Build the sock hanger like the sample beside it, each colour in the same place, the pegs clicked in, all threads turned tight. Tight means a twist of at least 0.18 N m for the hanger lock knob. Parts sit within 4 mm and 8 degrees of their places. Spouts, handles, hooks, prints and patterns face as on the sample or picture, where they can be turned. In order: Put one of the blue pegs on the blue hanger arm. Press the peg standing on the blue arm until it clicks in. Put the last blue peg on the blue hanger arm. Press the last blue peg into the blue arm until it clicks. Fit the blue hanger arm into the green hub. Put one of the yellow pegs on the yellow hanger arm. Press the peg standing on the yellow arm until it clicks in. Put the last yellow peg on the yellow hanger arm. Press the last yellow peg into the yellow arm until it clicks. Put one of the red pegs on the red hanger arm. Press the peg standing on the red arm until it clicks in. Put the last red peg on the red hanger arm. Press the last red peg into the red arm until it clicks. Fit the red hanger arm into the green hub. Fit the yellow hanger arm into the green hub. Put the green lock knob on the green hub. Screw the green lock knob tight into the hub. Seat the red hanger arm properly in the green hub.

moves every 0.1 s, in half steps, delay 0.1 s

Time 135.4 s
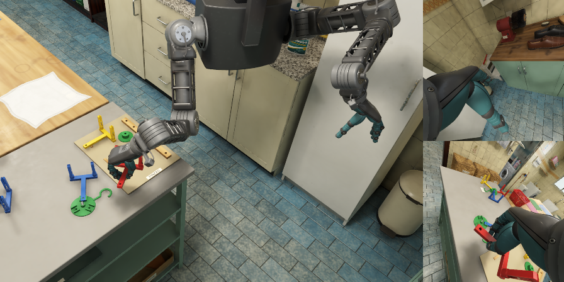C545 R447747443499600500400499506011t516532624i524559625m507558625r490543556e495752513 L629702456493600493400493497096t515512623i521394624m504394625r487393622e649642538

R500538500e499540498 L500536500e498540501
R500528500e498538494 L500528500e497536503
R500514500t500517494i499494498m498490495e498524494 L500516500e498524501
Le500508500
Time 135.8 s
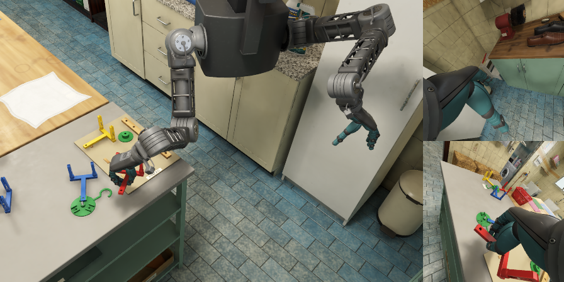C545 R447755444499600500400499506011t516532624i524559625m507558625r490543556e495761512 L629710456493600493400493497096t515512623i521394624m504394625r487393622e649651538

R499500498
hold
hold
L500502500
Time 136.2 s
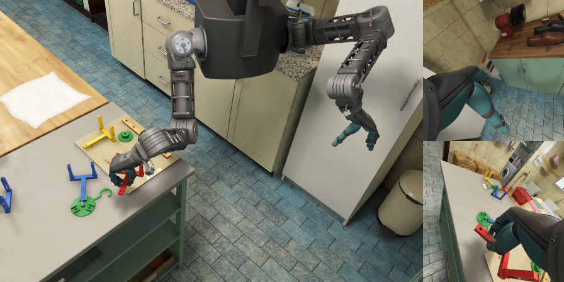C545 R447756443499600500400499506011t516533624i524559625m505558625r490543556e494762512 L629711456493600493400493497096t515512623i521394624m504394625r487393622e649652538

R495502498500492500500
R485506495502480499500
R476510495502470499500
R474512493502464499500
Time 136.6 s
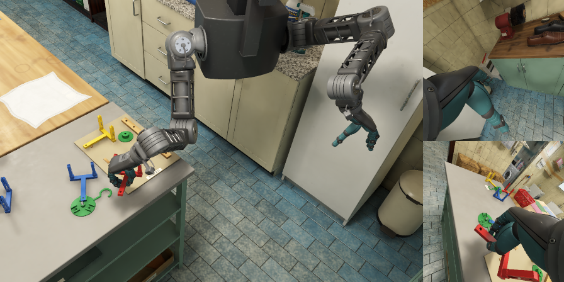C545 R445756443499600501400499496011t516533624i524559625m505558625r490543556e492763514 L629711455493600493400493497096t515512623i521394624m504394625r487393622e649652538

R473512492502462499500
R473510492502464499500
R473510492502464499500
R473512492502462499500
